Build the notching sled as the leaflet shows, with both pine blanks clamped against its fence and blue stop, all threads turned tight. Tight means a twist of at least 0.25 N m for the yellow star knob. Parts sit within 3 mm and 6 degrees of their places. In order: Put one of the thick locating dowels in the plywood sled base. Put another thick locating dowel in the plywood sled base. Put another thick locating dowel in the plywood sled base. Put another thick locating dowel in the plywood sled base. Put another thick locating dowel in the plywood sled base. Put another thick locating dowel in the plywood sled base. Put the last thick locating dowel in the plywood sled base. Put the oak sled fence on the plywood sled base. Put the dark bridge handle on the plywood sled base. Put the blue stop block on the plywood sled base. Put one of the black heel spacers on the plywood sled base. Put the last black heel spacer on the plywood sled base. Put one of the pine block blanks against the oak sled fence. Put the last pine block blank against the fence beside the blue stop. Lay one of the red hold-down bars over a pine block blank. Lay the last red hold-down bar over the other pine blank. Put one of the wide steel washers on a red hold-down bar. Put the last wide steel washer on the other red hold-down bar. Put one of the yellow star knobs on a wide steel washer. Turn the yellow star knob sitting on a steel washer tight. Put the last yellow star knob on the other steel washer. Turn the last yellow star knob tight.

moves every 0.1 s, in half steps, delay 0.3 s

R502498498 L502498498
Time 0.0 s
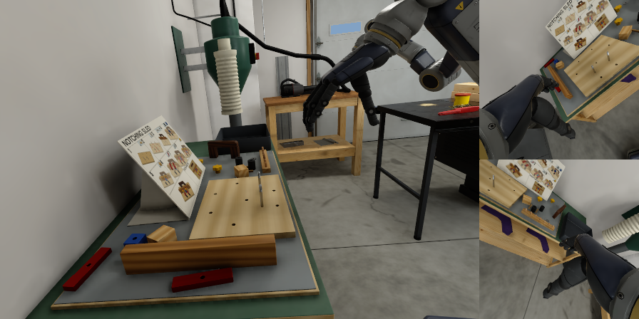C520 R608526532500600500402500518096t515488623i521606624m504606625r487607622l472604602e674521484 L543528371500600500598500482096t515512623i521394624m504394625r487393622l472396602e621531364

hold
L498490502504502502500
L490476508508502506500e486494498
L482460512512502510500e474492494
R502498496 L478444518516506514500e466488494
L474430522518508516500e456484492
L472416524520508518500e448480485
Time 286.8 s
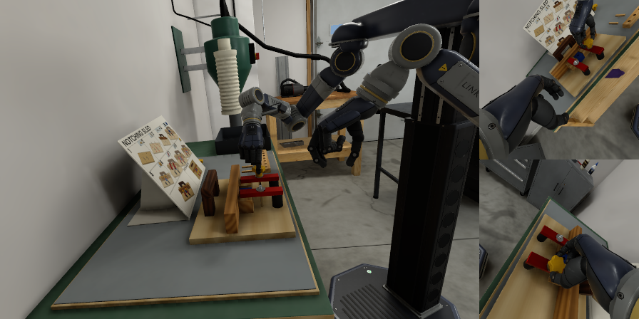C520 R504574439500600500476500403020t515523624i516571625m506543571r490540563l479540557e550554520 L543550377500600500594500466038t515480624i524427625m507427625r490460566l479461560e615550335

R500498504500600502500t501513498i502486497e500518456
R500498504500600500500t501504499i501495499m500500501r500500501l501500500
R500498504500594500500t500499500i500501500l500500501
R500498504500560500500t500498500i500502500
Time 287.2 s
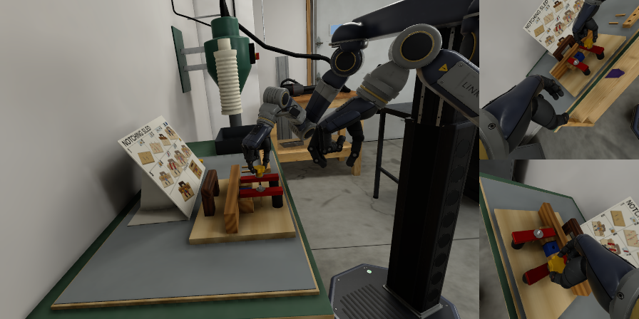C520 R504574439500600499415500447020t515523624i515571625m506544567r490540560l479540555e559562514 L543550377500600500594500466038t515480624i524427625m507427625r490460566l479461560e615550335

R500498504502514500500t499497500i499503500l500500501
R502498502502456500500t500496500i500504500e510496532
R502500502500410500500t500495500i500505500m500500503r500500502l500500502
R502500502500394502500t500496500m500500504
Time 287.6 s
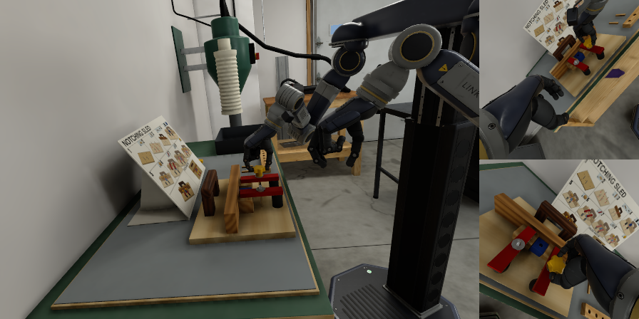C520 R504574439500600499400500499023t515520624i515574625m506543568r490540561l478540556e555564503 L543550377500600500594500466038t515480624i524427625m507427625r490460566l479461560e615550335

R502498500498390502500t500505500i500495500m500500505r500500504l500499503e497476558
R502498500498390500500t500506500i500495500
R500498500498398500500i500495500
R500496500496436502500t500504500i500501500
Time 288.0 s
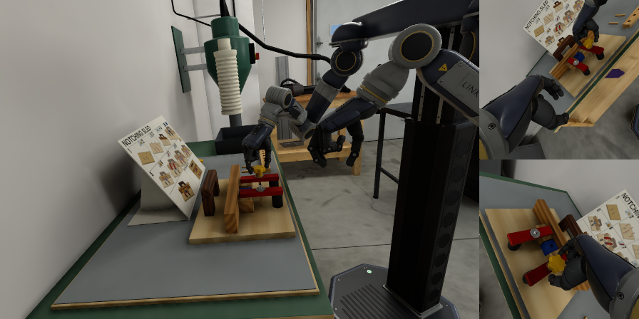C520 R504574440500600501421500438030t515516624i515578625m506543572r490540563l478540558e558563513 L543550377500600500594500466038t515480624i524427625m507427625r490460566l479461560e615550335

R502494500496486500500t500502500i500496500
R504498500500542500500t500509498i501490498m500500498r500501498l501501498
R504500500500586500500t501516496i502482496m500500497r500500497
R502500500500606500500t502517496i502482496m500500497r500500497l501501497
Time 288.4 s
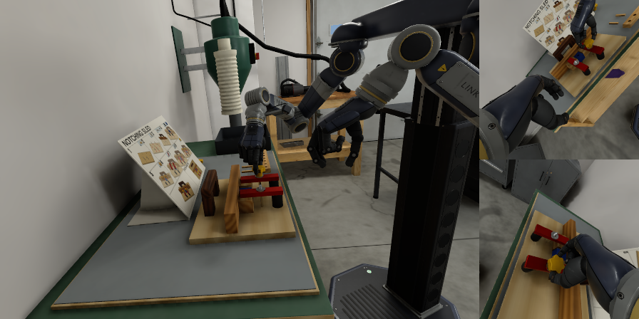C520 R504574440500600500469500405022t515522624i515575625m506543574r490540566l478539559e553555520 L543550377500600500594500466038t515480624i524427625m507427625r490460566l479461560e615550335

R500498500500610500500t502512497i501487497e504524452
R500498502500610500500t501504499i500496499m500500501r500500501l500500501
R500498502500602500500t501499500i500501500m500500502
R502498502500564502500t501498500i500503500
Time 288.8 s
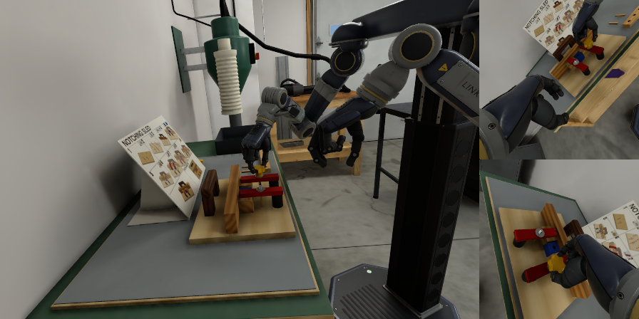C520 R504574440500600500418500443019t514524624i516572625m506543571r490540563l479540557e558561515 L543550377500600500594500466038t515480624i524427625m507427625r490460566l479461560e615550335

R502498502500516502500t502497500i500503500e488494494
R502498502500462500500t502497500i499504500
R502498502502418500500t502495500i499504500m500500501r500500501l500499501
R502500502500402500500i499502500
